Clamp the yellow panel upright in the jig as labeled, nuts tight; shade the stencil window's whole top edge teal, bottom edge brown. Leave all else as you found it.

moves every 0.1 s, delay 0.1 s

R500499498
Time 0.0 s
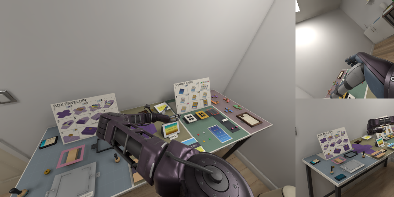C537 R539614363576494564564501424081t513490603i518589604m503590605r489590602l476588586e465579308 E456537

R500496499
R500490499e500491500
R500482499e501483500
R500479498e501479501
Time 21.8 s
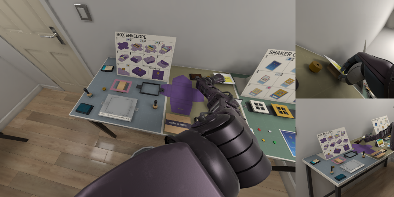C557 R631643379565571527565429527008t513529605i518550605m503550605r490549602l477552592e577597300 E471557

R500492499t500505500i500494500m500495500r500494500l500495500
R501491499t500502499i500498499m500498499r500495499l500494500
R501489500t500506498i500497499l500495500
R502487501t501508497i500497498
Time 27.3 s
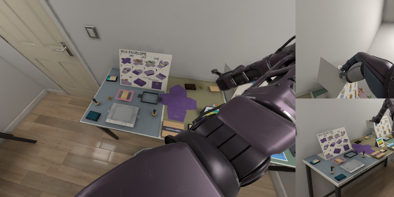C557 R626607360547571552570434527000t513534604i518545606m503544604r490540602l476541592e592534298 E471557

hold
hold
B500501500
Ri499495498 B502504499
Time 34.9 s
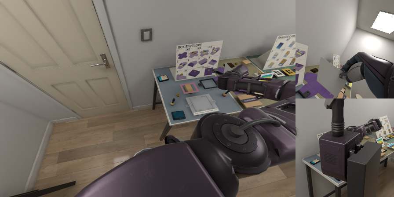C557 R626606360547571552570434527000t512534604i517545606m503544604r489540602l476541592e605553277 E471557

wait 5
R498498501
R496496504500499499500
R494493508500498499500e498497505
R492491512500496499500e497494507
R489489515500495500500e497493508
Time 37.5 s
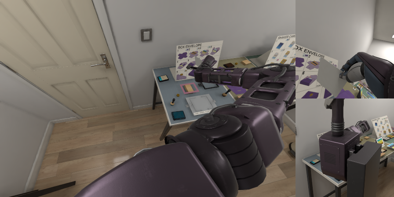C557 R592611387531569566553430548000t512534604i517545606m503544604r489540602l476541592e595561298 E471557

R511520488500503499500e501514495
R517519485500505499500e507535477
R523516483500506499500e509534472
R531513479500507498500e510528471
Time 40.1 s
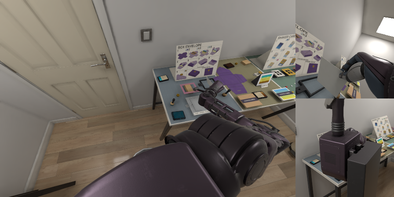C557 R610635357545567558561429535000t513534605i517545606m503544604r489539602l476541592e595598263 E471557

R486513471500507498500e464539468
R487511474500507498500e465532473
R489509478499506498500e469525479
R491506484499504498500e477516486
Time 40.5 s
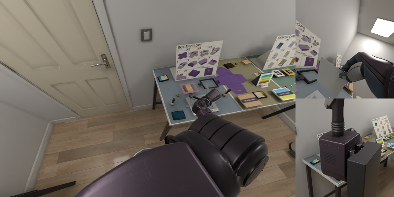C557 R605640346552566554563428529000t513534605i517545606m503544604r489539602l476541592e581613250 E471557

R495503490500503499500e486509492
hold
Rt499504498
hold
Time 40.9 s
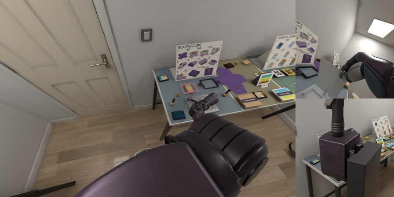C557 R603642341555566551563427527000t513534605i517545606m503544604r489539602l476541592e575618246 E471557

hold
R498501500
R499506500499500500500
R500512500498499500500
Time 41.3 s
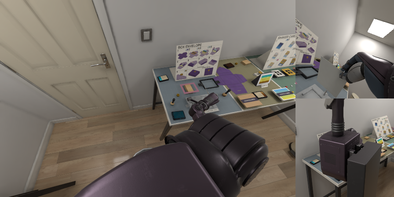C557 R603642341555566551563427527000t513534604i517545606m503544604r489539602l476541592e575618246 E471557

R501515501498499500500
R502516500
R501514500499500500500
R499511500
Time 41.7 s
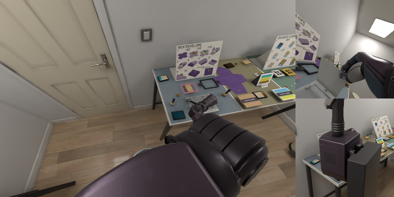C557 R604647341555567550562427529000t513534604i517545606m503544604r489539602l476541592e574618246 E471557

hold
hold
R499500500
hold
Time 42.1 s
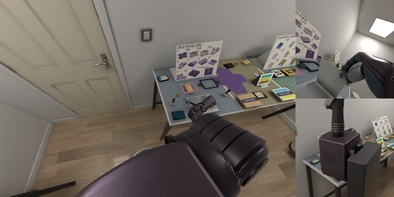C557 R604650341555567550563428529000t513534604i517545606m503544604r489539602l476541592e573619247 E471557

hold
hold
R500501500500500499500
R501503500
R501505500500500499500
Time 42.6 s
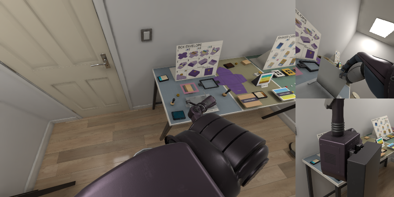C557 R604650341555567550562427529000t513534604i517545606m503544604r489539602l476541592e573619247 E471557

R501504501t500503499i500497499
R500503500t500501500i500499500r500499500
Rt500499500i500501500m500501500r500501500l500501500
Rt500497500i500503500m500504500r500504500l500503500
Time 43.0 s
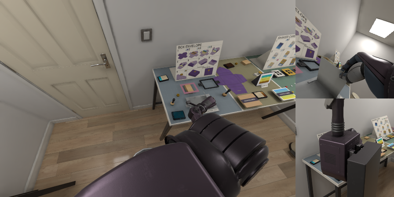C557 R605652341555567550562427529000t513534604i518545606m503544604r489539602l476541592e573619248 E471557

Rt500495500i500506500m500506500r500506500l500504500
Rt500493500i500507500m500506501r499513501l500510500
Rt500496500i500505500m500505501r500510500l500509500
hold
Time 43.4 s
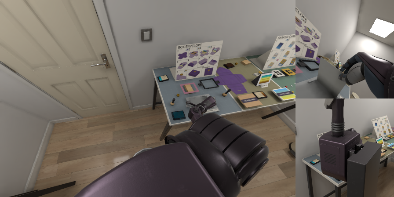C557 R605652341555567550562427529008t513529604i518550606m503549604r489546602l476546592e573619248 E471557

Rt500497500i500502499m500504500r501504500l500507500
R497501501497500501500m500503500
R494503502495499502500t500496500i500504500m500504500r500504500l500505500
R492507502494498504500r500503500
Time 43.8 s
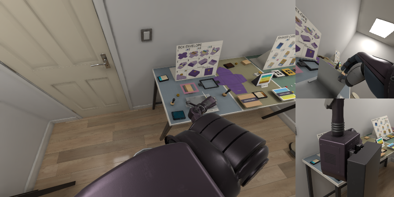C557 R605652341555567549562428530015t513526604i518553605m503553605r489554602l476555592e573619248 E471557

R491511501493498504500t500496500i500504500m500504500r500504500l500504500
R490513500492498504500i500503500r500503500
R490514500492498504500t500495500i500504500m500505500r500505500l500505500
R491515501493498505500m500503500e503499505
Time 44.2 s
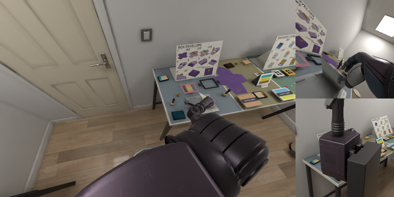C557 R602656341550575544565434538023t513522604i518557605m503558605r489558602l476560592e573619248 E471557

R493517501493498505500t500495500i500504500m500504500r500504500l500504500
R494517502492498504500
R495517502492498504500t500496500i500504500m500504500r500504500l501504500
R496516502493498504500
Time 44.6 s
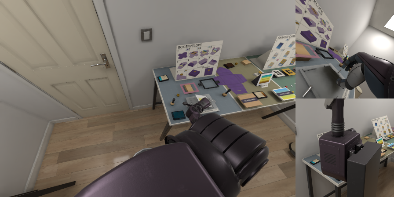C557 R599663342544582537568442546032t512517604i518562605m503562605r489562602l476564592e573619250 E471557

R497516502494498504500t500496500i500504500m500503500r500503500l500503500
R498515502494498504500m500502500r500502500l500502500
R499512501495498503500
R498507500497499502500
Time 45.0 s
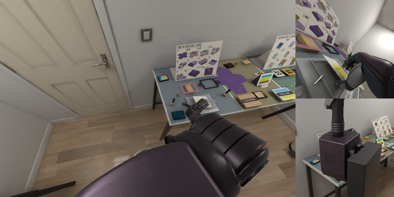C557 R598670342539587531569450553040t512513604i518566605m503565605r489566602l477568592e573619253 E471557

R495502500
R493500499
R493499499
R493499499
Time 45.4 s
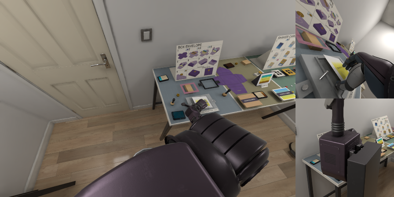C557 R597672342537588529570453555041t512512604i518566605m503566605r489566602l477568592e573620253 E471557

R491500499
R489500498
R488500498
R491496498
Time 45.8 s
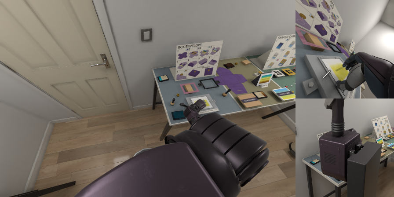C557 R594672342537588529570453554041t512513604i518566605m503566605r489566602l477568592e571621252 E471557

R492492499500499500500t500507500i500494500m500494500r500494500l500495500
R484483499501494499500t500502500i500498500m500499500l500494500e508494492
R472476499503488499500t501507500i500497500m500499500e512491487
R462476498504484499500t500504500i500495500m500495500r500495500l500496500
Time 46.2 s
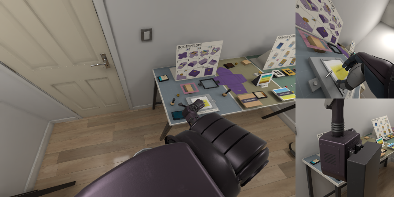C557 R590669341536588530568453556034t512516604i518563605m503563605r489562602l477564592e572620251 E471557

R456483497504483499500i500495500m500495500r500495500l500496500
R452490497504484499500t500503500i500495500m500495500r500495500l500496500
R449494498504484499500t500503500i500495500m500495500l500496500e495502493
R448495498504484499500t500503500e495502495
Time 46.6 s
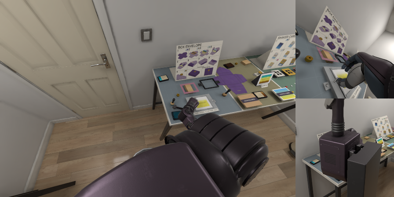C557 R574661341530586542554448567026t513520604i518558605m503559605r489557602l477559592e573619245 E471557

R448495498504483499500t500501500i500499500m500499500e495503497
R449495498504483499500t500504499i500498499m500499499e494504498
R448495499504483499500t500502500i500499500m500499500e494504500
R449495499504484499500t500503500i500498500e493504502
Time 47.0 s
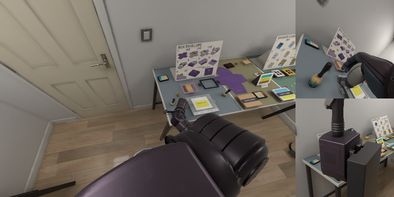C557 R553659340521583552537444574020t513522604i518555605m503556605r489555602l477557592e571620243 E471557

R448495499504484499500t500504499i500498500m500499500e492504504
R449495498504484499500t500499500i500501500m500501500e492505505
R448495498504483499500t500499500i500501500m500500501e492505506
R449495498504483499500t500498501m500500501e492506508
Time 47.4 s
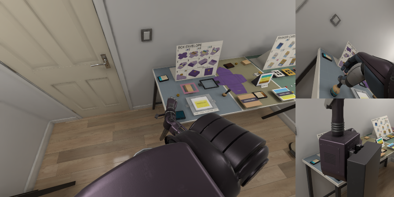C557 R533657340510579560520439577015t513526603i518553605m503555605r489555602l477557592e567622245 E471557

R449495498504483499500e491506510
R449495499504484499500e490506512
R449495499504484499500
R449495499504483499500
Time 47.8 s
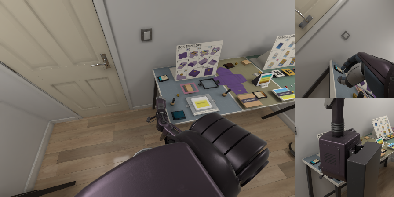C557 R513655339498576565501435576018t513524604i518554605m503555606r489555602l477557592e564625248 E471557

R449495498504483499500
R448494499504483499500
R452495499503485500500
R468497499502490500500
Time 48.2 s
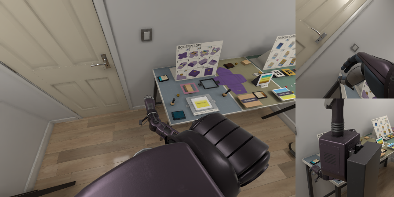C557 R493653339484572567484431570018t513524604i518554605m503555606r489555602l477557592e558627253 E471557

R486498499
Re503499504
hold
R500500500
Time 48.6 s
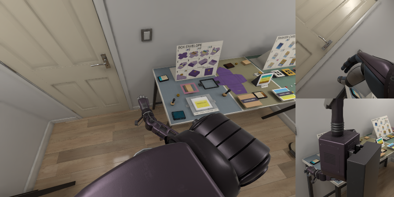C557 R485652339478571567478430568018t513524604i518554605m503555606r489555602l477557592e555628256 E471557

hold
hold
hold
R500501500
hold
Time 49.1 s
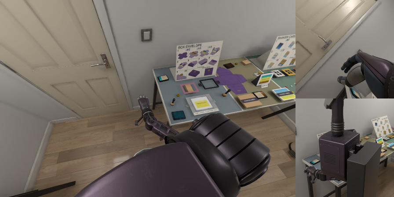C557 R485652339478571567478430568018t513524604i518554605m503555606r489555602l477557592e556628257 E471557

hold
hold
B500498499
B498491497
B496482494
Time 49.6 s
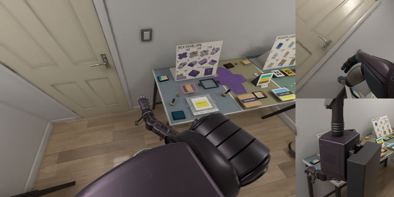C557 R485652339478571567478430568018t513524604i518554605m503555606r489555602l477557592e556628257 E471557

B494472491
B492463489
B490454486
B489448484
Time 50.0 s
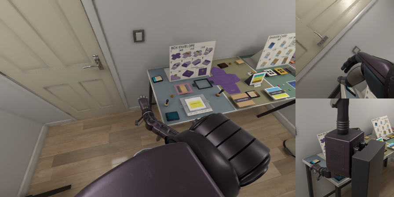C557 R485652339478571567478430568018t513524604i518554605m503555606r489555602l477557592e555628257 E472557

B488443482
B487440481
B486438480
B486437480
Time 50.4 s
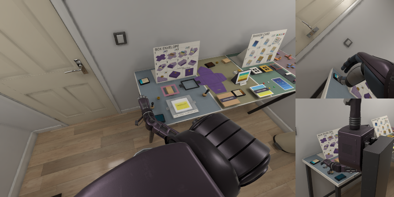C557 R485652339478571567478430568018t513524604i518554605m503555606r489555602l477557592e553628256 E472557

B487439481
B488442482
B489447483
B489452484
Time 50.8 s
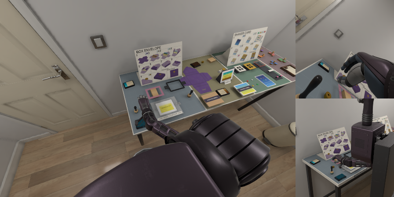C557 R485652339478571567478430568018t513524604i518554605m503555606r489555602l477557592e552628256 E471557

B491460487
B493468490
B496478493
B498488496
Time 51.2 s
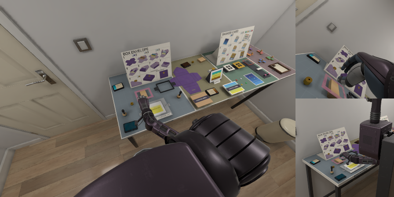C557 R484652339478571567478430568018t513524604i518554605m503555606r489555602l477557592e553628256 E471557

B501493498
B506486496
B512472492
B516460489
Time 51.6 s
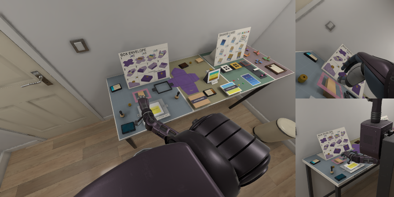C557 R486652340478571567478429567018t513524604i518554605m503555606r489555602l477557592e557628258 E472557

B517456488
B516459489
B512471491
B506487496
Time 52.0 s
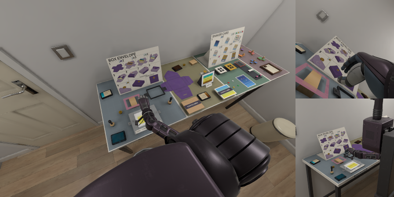C557 R484653338478571567478430568018t513524604i518554605m503555606r489555602l477557592e553628254 E471557

hold
hold
hold
hold
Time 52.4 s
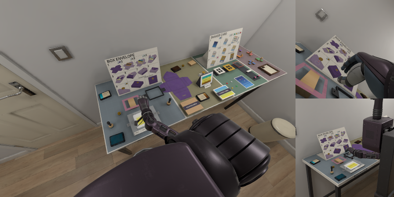C557 R485652339478571567478430567018t513524604i518554605m503555606r489555602l477557592e556628258 E472557

hold
hold
hold
hold
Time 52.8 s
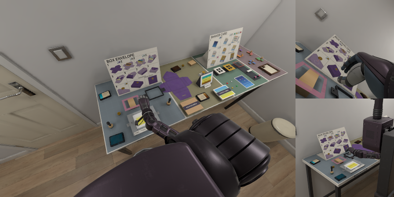C557 R485652339478571567478430568018t513524604i518554605m503555606r489555602l477557592e556628257 E471557

R494520498
R490539497500499500500
R488545496
R491535497
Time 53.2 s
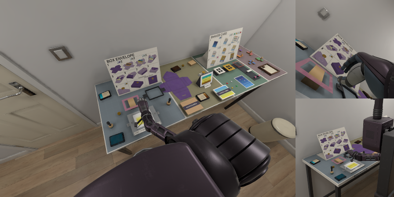C557 R483662338478571567478429567018t513524604i518554605m503555606r489555602l477557592e552629256 E471557

R495521498
hold
hold
hold
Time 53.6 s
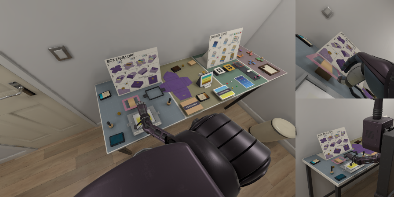C557 R481669338477571567478429567018t513524604i518554605m503555606r489555602l477557592e549630257 E471557

hold
R498507502
R497514505
R496517507
R496515508
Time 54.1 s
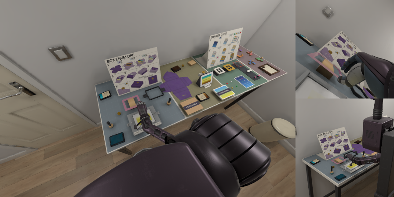C557 R481671339477571567477430567018t513524604i518554605m503555606r489555602l477557592e548630259 E471557

R497510508
R497505508
R497502507
R496501507
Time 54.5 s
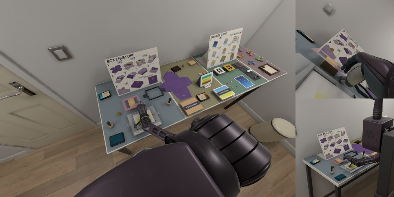C557 R480676342477571567478429567018t513524604i518554605m503555606r489555602l477557592e545631263 E471557

hold
R498500502
hold
hold
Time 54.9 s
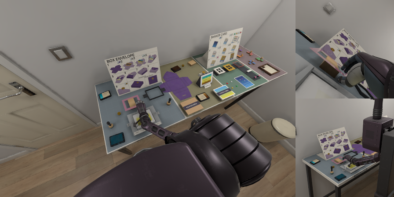C557 R479676344477571567477430567018t513524604i518554605m503555606r489555602l477557592e544631264 E471557

hold
R499498500501499500500
R499495500t500505500i500496500m500494499r500495500l500495500
R499495500
R500496499t500505500i500496500m500494499r500495500l500494500
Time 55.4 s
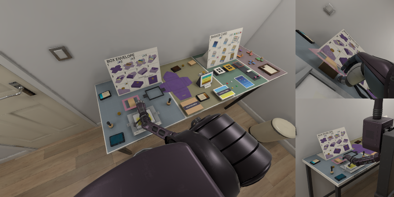C557 R479675344477570567477429567014t513526605i518553605m503552605r489553602l477555592e544630265 E471557

R500496499t500505500i500496500m500495500r500495500l500494500
R499495499t500504500i500496500m500496500r500495500l500494500
R499494500t500505500i500496500m500496500r500495500l500494500
R498492501i500495500m500495500r500495500
